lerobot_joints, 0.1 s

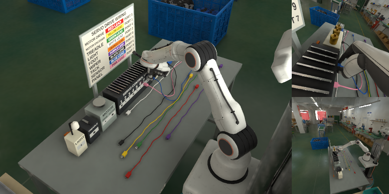R joints 24 40 87 -65 49 105, 680 -399 74, 26 -5 -96, -17 -98 0, 3, tips 18 50 175, 22 85 177, 9 64 89, -15 61 80, -31 59 72. Torso joints 515. Base. Camera 8 720 1095, 40 -62 -67, -84 -54 -1
{"j1.pos": 24.4, "j2.pos": 39.6, "j3.pos": 86.9, "j4.pos": -65.3, "j5.pos": 48.9, "j6.pos": 104.9, "grip.pos": 2, "thumb_x.pos": 18.5, "thumb_y.pos": 49.9, "thumb_z.pos": 174.8, "index_x.pos": 22.4, "index_y.pos": 85.0, "index_z.pos": 177.4, "middle_x.pos": 9.5, "middle_y.pos": 63.5, "middle_z.pos": 89.4, "ring_x.pos": -14.7, "ring_y.pos": 61.1, "ring_z.pos": 79.5, "little_x.pos": -31.0, "little_y.pos": 59.1, "little_z.pos": 72.5, "t1.pos": 515.5, "forward.pos": 0.0, "left.pos": 0.0, "turn_left.pos": 0.0}

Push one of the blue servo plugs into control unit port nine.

{"j1.pos": 24.7, "j2.pos": 37.2, "j3.pos": 88.5, "j4.pos": -64.8, "j5.pos": 49.1, "j6.pos": 103.8, "grip.pos": 5, "thumb_x.pos": 18.5, "thumb_y.pos": 45.4, "thumb_z.pos": 174.8, "index_x.pos": 21.4, "index_y.pos": 88.0, "index_z.pos": 177.4, "middle_x.pos": 9.4, "middle_y.pos": 63.1, "middle_z.pos": 90.4, "ring_x.pos": -14.8, "ring_y.pos": 60.8, "ring_z.pos": 80.3, "little_x.pos": -30.2, "little_y.pos": 58.8, "little_z.pos": 73.1, "t1.pos": 515.7, "forward.pos": -0.1, "left.pos": 0.0, "turn_left.pos": 0.0}
